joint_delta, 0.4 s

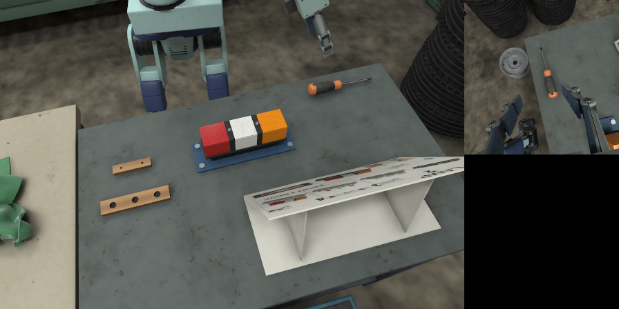R joints 8 29 66 122 -17 29 146, 282 397 184, -6 41 -91, 99 15 0, 80. Torso joints 374. Camera 908 128 720, -50 2 -86, 10 99 -4

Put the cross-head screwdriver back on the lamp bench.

R498483507486511538503500
